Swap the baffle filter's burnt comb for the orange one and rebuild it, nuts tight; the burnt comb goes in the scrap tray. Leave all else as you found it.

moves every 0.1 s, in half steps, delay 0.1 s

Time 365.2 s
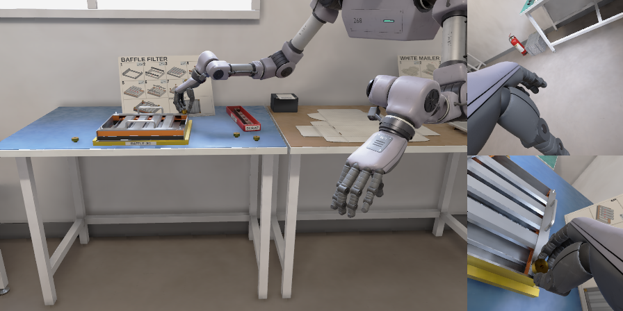C520 R448592646500600500401500513016t515532624i522565626m505560625r488557622l470558609e551547668 L563584422500600500584500554096t515512623i526395624m505394625r484394622l460398603e638551491

R498500499500522500500t505535483i498477491m500489495l500499500
R498500499500532500500t507539480i498475490m500488495
R497500500500538500500
R497500500502540501500
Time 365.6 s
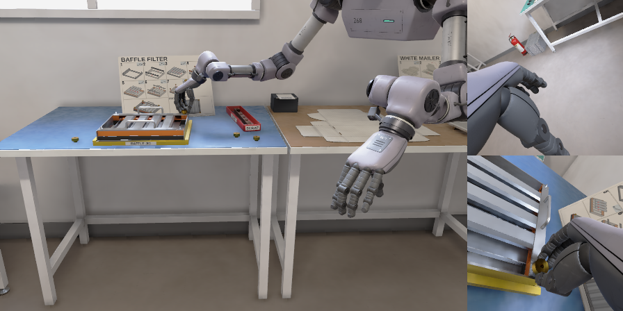C520 R449592645500600500404500527015t512532624i522564626m505560625r488556622l470557609e551549664 L563584422500600500584500554096t515512623i526395624m505394625r484394622l460398603e638551491

R499500502502540501500t511538480m500488494
R499500502501542498500
R499500502501542498500
R497498500500542500500
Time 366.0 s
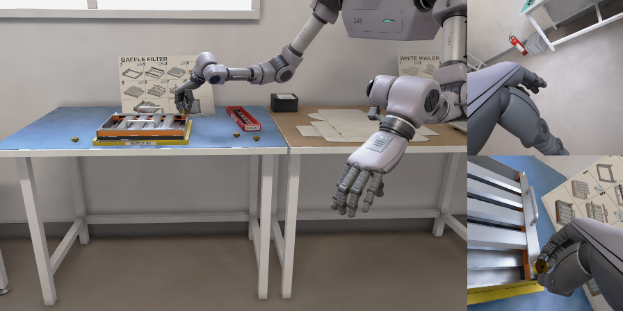C520 R449592645500600500415500553013t509533623i522564626m505559625r488556622l470557609e549551655 L563584422500600500584500554096t515512623i526395624m505394625r484394622l460398603e638551491

R492498497500540500500t513537481i498475489m500496498
R491496496500540500500i498474489m500499501
R492496497500540500500
R491496496500540503500
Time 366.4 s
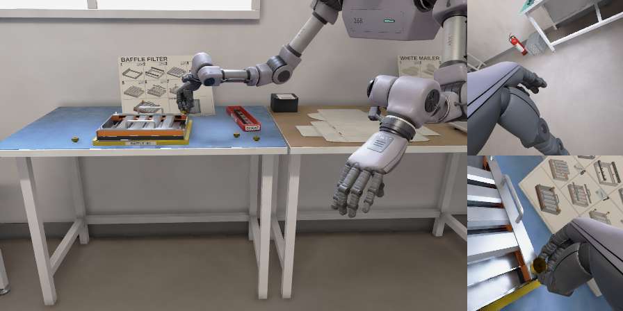C520 R449593646501600500435500576007t510536622i522563625m505552622r488556622l470557609e545551647 L563584422500600500584500554096t515512623i526395624m505394625r484394622l460398603e638551491

R486494492500538503500t514532483m500497498
R485494494499538502500
R485494494499540502500t516533483i498474489m500495498l500499500
R485494494499540502500t511534482i498476491m500495498r500497500l501497500
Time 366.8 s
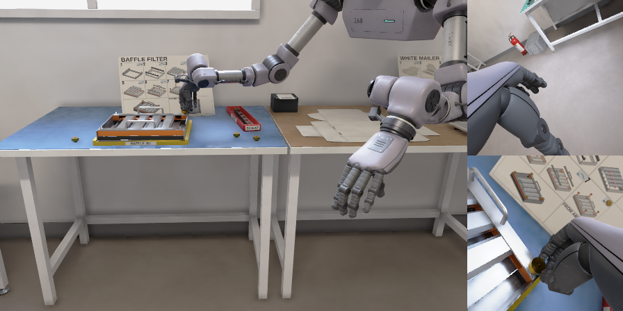C520 R450593646501600500459500591002t509539622i522561625m505551622r488556622l470557609e540548640 L563584422500600500584500554096t515512623i526395624m505394625r484394622l460398603e638551491

R480492493499540502500
R478492489499538502500t510531483m500492497r500496500l501496500
R485492484499532502500t508521487i499483492m500487495
Rr500498500
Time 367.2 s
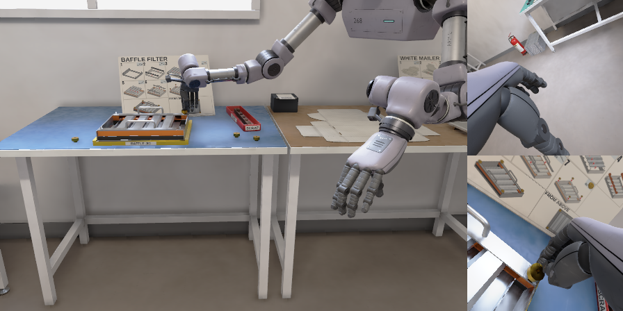C520 R449593648501600501488499599000t513554617i521552623m505559626r489553622l471554609e533543633 L563584423500600500584500554096t515512623i526395624m505394625r484394622l460398603e638551491

R494496485499504502500t506518489i499482491m500483492r500498500l500498500
hold
Rt502484508i500504501m500495498r500500499l500500499
R499500494500500500500t502487507m500491498r500501500l500501500
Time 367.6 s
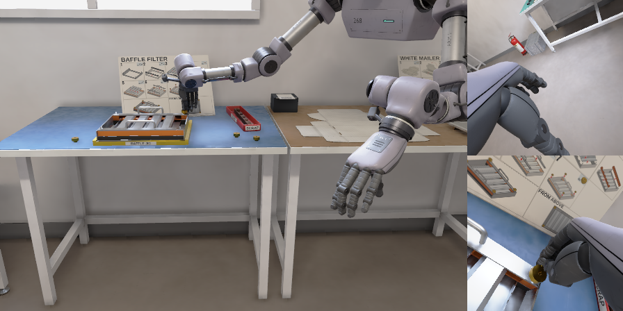C520 R449592648501600501496499600000t512556617i521553624m505560627r489550622l471551610e531541631 L563584422500600500584500554096t515512623i526395624m505394625r484394622l460398603e638551491

Rt503488506i500501501m500494498
Rt504504499i499491497m500490495
Rt506518489i499483492m500486492
R499504492t506519488i499483491m500485492l500501500
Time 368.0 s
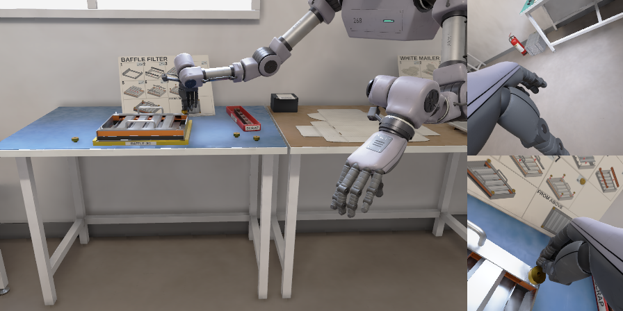C520 R449592648501600502496498600000t513555619i521554625m505560627r489551622l471552610e531541631 L563584422500600500584500554096t515512623i526395624m505394625r484394622l460398603e639551491

Rt505503497i500495497m500494495r499507501l499507501
Rt502479505i501512501m500506498r499513500l497514501
Rt499464506i502521502m500511498r498517500l496517500
Rt499464506i502520502m500513499r498517499
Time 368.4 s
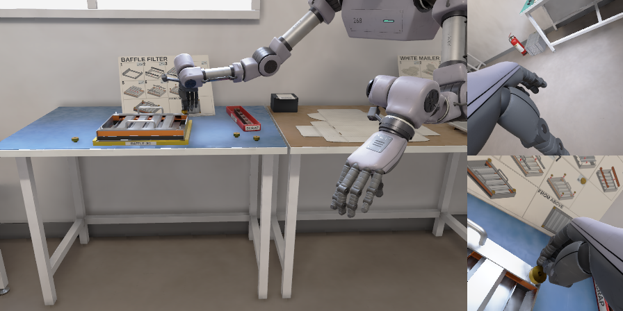C520 R449592648501600502496498600000t513554617i521558624m505563625r488560622l469562611e531541631 L563584422500600500584500554096t515512623i526395624m505394625r484394622l460398603e639551491

Rt500463507m500509500l498507499
Rt502462506l499506499
Rt503459506i500500499r500502500
Rt504454506i500499500
